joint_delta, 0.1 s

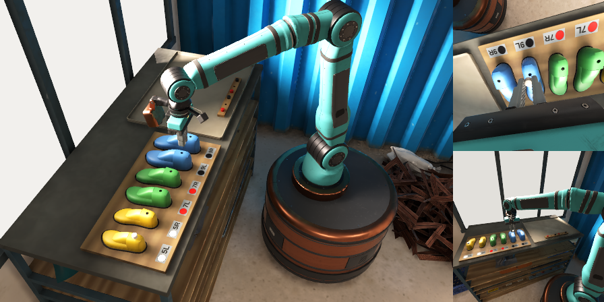R joints -44 4 100 0 76 40, 520 437 135, 0 -1 -100, -6 100 -1, 14. Camera 61 1299 1025, 24 -68 -70, -94 -34 1

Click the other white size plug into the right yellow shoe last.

R451558423504517548486
